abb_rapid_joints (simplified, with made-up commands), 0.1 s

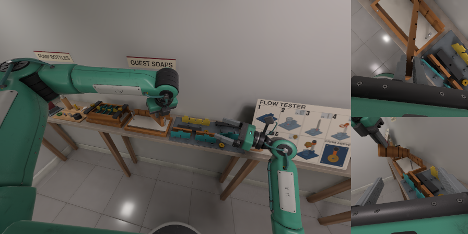R joints 9 18 8 128 -97 69 -35, 516 -168 981, 48 87 -7, 87 -49 -2, 110. L joints 107 29 -95 115 -99 100 114, 547 113 1013, 38 26 -89, 51 -86 -4, 13. Torso joints 551. Base. Camera 139 6 1351, 76 6 -65, 8 -100 0
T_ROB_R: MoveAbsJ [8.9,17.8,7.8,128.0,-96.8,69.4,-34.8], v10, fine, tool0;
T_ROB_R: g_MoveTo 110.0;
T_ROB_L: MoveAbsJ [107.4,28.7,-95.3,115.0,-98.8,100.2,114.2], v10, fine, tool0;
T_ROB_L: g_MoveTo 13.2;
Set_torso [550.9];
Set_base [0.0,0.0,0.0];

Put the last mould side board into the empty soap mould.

T_ROB_R: MoveAbsJ [9.1,17.8,7.8,128.1,-96.8,69.5,-34.6], v10, fine, tool0;
T_ROB_L: MoveAbsJ [110.2,26.2,-100.8,113.7,-98.3,100.0,123.9], v300, fine, tool0;
T_ROB_L: g_MoveTo 0.0;
Set_torso [549.7];
Set_base [0.0,-0.1,0.0];
